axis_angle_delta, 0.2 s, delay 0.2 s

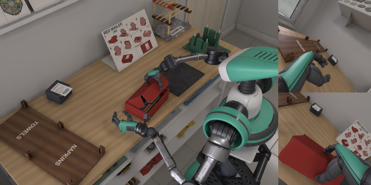R 526 -23 167, -10 0 -99, 99 -2 -10, 81, tips 15 -2 124, 24 94 125, 6 94 125, -10 40 66, -21 39 59. L 562 267 171, 80 -57 -17, -58 -81 0, 30, tips 15 -24 124, 24 -69 126, 6 -69 125, -10 -40 66, -21 -39 60. Base. Camera -58 1030 1330, 38 -59 -71, -84 -55 0

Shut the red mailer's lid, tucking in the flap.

right position: -0.9 0.0 -2.0; rotation: -0.01 -1.00 0.00 12.6; gripper: 5.7; thumb: 0.0 1.0 0.0; index: 0.0 -0.6 0.0; middle: 0.0 -0.5 0.0; ring: 0.0 0.0 -0.4; little: 0.0 0.0 -0.3
left position: 0.0 0.0 0.0; gripper: 3.1; thumb: 0.0 0.0 0.0; index: 0.0 0.0 0.0; middle: 0.0 0.0 0.0; ring: 0.0 0.0 0.0; little: 0.0 0.0 0.0
base: 0.0 0.0 0.0
